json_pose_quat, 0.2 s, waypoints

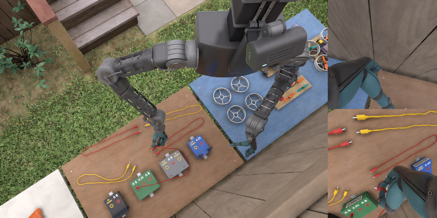R 369 -364 119, 85 -33 -40, -21 49 -85, 0, tips 18 36 106, 19 56 108, 6 45 62, -10 43 56. L 396 107 174, 25 -58 -78, -44 -78 44, 96, tips 15 12 123, 21 -106 124, 4 -106 125, -13 -107 122. Base. Camera 545 -295 1530, -28 -1 -96, 2 100 -2
{"right": {"position": [0.369, -0.364, 0.119], "rotation": [0.391, -0.331, 0.769, -0.383], "gripper": 0.000, "thumb": [0.018, 0.036, 0.106], "index": [0.019, 0.056, 0.108], "middle": [0.006, 0.045, 0.062], "ring": [-0.010, 0.043, 0.056]}, "left": {"position": [0.396, 0.107, 0.174], "rotation": [0.274, 0.926, -0.181, 0.188], "gripper": 0.096, "thumb": [0.015, 0.012, 0.123], "index": [0.021, -0.106, 0.124], "middle": [0.004, -0.106, 0.125], "ring": [-0.013, -0.107, 0.122]}, "base": [0.000, 0.000, 0.000]}

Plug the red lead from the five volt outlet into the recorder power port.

{"right": {"position": [0.374, -0.348, 0.122], "rotation": [0.443, -0.232, 0.801, -0.329], "thumb": [0.020, 0.049, 0.098], "index": [0.022, 0.043, 0.099], "middle": [0.006, 0.045, 0.063], "ring": [-0.010, 0.042, 0.056]}, "left": {"position": [0.396, 0.106, 0.174]}}
